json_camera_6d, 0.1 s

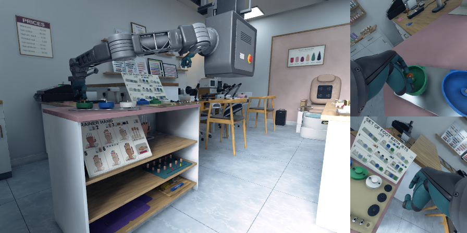R 96 -420 1567, 0 99 15, -75 -10 65, 11, tips 17 29 107, 17 65 108, 7 44 74, -10 40 66. L -540 -93 1061, 11 97 21, 69 8 -72, 6, tips 18 -31 107, 19 -58 108, 6 -45 65, -10 -42 57. Base. Camera 916, 0 -99 -15
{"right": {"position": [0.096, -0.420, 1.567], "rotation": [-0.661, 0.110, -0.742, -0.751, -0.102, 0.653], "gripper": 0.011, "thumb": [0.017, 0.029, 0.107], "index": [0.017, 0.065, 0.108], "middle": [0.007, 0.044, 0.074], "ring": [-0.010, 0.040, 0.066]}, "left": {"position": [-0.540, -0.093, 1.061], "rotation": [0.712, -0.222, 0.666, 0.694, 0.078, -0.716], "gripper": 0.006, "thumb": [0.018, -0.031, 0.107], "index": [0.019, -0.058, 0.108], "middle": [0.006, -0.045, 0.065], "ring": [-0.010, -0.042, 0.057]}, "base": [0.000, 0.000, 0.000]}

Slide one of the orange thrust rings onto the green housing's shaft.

{"right": {"position": [0.096, -0.420, 1.567], "rotation": [-0.661, 0.110, -0.742, -0.751, -0.102, 0.653], "gripper": 0.011, "thumb": [0.017, 0.028, 0.107], "index": [0.018, 0.065, 0.108], "middle": [0.007, 0.044, 0.073], "ring": [-0.010, 0.040, 0.065]}, "left": {"position": [-0.541, -0.092, 1.062], "rotation": [0.712, -0.222, 0.666, 0.694, 0.078, -0.716], "gripper": 0.000, "thumb": [0.017, -0.033, 0.105], "index": [0.020, -0.053, 0.105], "middle": [0.006, -0.045, 0.065], "ring": [-0.010, -0.042, 0.057]}, "base": [0.000, 0.000, 0.000]}
